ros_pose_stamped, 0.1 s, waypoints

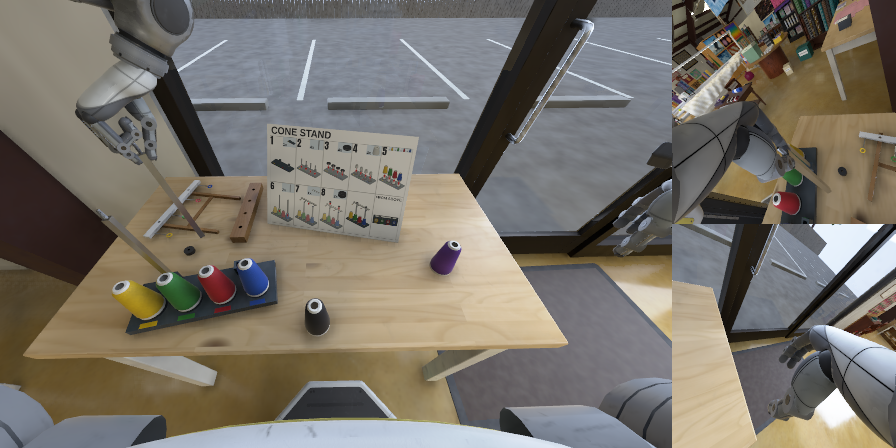R 364 -499 252, -1 0 -100, 64 -77 0, 60, tips 12 12 134, 26 89 136, 7 89 135, -11 43 71. L 508 349 326, -3 7 -100, 67 -74 -7, 0, tips 17 -39 134, 17 -60 136, 7 -49 68, -11 -47 60. Base. Camera 133 -2 548, 67 -1 -74, -2 -100 0
right_pose: {position: {x: 0.3644, y: -0.4986, z: 0.2523}, orientation: {x: 0.940, y: 0.341, z: -0.003, w: 0.000}}
right_gripper: {position: 0.0605}
right_thumb: {thumb_x: 0.0123, thumb_y: 0.0123, thumb_z: 0.1341}
right_index: {index_x: 0.0256, index_y: 0.0891, index_z: 0.1358}
right_middle: {middle_x: 0.0069, middle_y: 0.0888, middle_z: 0.1350}
right_ring: {ring_x: -0.0106, ring_y: 0.0433, ring_z: 0.0710}
left_pose: {position: {x: 0.5077, y: 0.3487, z: 0.3263}, orientation: {x: -0.932, y: -0.360, z: 0.000, w: 0.037}}
left_gripper: {position: 0.0000}
left_thumb: {thumb_x: 0.0167, thumb_y: -0.0388, thumb_z: 0.1336}
left_index: {index_x: 0.0174, index_y: -0.0600, index_z: 0.1356}
left_middle: {middle_x: 0.0069, middle_y: -0.0487, middle_z: 0.0682}
left_ring: {ring_x: -0.0109, ring_y: -0.0467, ring_z: 0.0600}
base: {forward: 0.0000, left: 0.0000, turn_left: 0.000}

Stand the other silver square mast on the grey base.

right_pose: {position: {x: 0.3640, y: -0.4983, z: 0.2523}, orientation: {x: 0.937, y: 0.348, z: -0.002, w: 0.002}}
right_thumb: {thumb_x: 0.0122, thumb_y: 0.0129, thumb_z: 0.1341}
right_index: {index_x: 0.0256, index_y: 0.0893, index_z: 0.1358}
right_middle: {middle_x: 0.0068, middle_y: 0.0888, middle_z: 0.1350}
right_ring: {ring_x: -0.0107, ring_y: 0.0433, ring_z: 0.0711}
left_pose: {position: {x: 0.4960, y: 0.3286, z: 0.3293}, orientation: {x: -0.899, y: -0.437, z: 0.009, w: 0.037}}
left_gripper: {position: 0.0002}
left_thumb: {thumb_x: 0.0226, thumb_y: -0.0716, thumb_z: 0.1177}
left_index: {index_x: 0.0238, index_y: -0.0277, index_z: 0.1177}
left_middle: {middle_x: 0.0068, middle_y: -0.0486, middle_z: 0.0683}
left_ring: {ring_x: -0.0109, ring_y: -0.0460, ring_z: 0.0612}
base: {forward: 0.0000, left: 0.0000, turn_left: -0.001}
